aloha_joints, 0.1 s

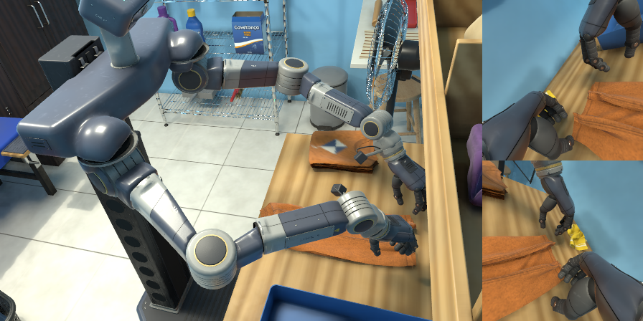R joints 23 76 -83 55 82 -51 -12, 664 -80 83, 0 0 -100, 75 66 0, 34, tips 15 22 124, 21 71 125, 4 71 125, -13 72 121, -28 74 109. L joints 20 77 -90 44 93 -36 -16, 716 85 67, 10 -9 -99, -81 57 -14, 33, tips 15 -23 124, 21 -71 126, 4 -71 125, -12 -72 122, -28 -74 109. Torso joints 556. Base. Camera 605 -729 922, -30 70 -65, 95 30 -12
[0.341, 1.336, -1.573, 0.776, 1.616, -0.636, -0.278, 0.34, 0.015, -0.023, 0.124, 0.021, -0.071, 0.126, 0.004, -0.071, 0.125, -0.012, -0.072, 0.122, -0.028, -0.074, 0.109, 0.398, 1.326, -1.455, 0.962, 1.428, -0.887, -0.212, 0.36, 0.015, 0.022, 0.124, 0.021, 0.071, 0.125, 0.004, 0.071, 0.125, -0.013, 0.072, 0.121, -0.028, 0.074, 0.109, 0.556, 0.000, 0.000, 0.000]

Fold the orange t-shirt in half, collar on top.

[0.301, 1.362, -1.606, 0.750, 1.584, -0.672, -0.184, 0.35, 0.015, -0.023, 0.124, 0.021, -0.071, 0.126, 0.004, -0.070, 0.125, -0.012, -0.072, 0.122, -0.027, -0.073, 0.109, 0.307, 1.323, -1.432, 0.829, 1.430, -0.866, -0.232, 0.35, 0.015, 0.022, 0.124, 0.021, 0.071, 0.125, 0.004, 0.071, 0.125, -0.013, 0.072, 0.121, -0.028, 0.074, 0.109, 0.556, 0.000, 0.000, 0.000]
